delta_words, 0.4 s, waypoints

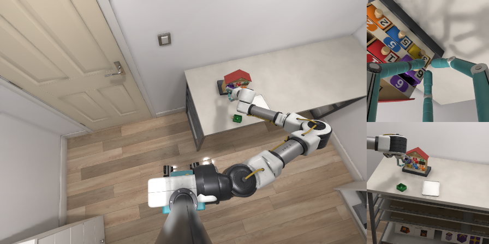R 339 1034 636, -7 82 57, -94 14 -31, 12, tips 0 -12 199, 11 7 199, -11 7 199. Base. Camera 1154, -1 93 36, 100 1 0

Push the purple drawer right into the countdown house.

R left 3 up 1 away 26 tipaway 0 open 1t500500500i500500500m500500500 B500500500
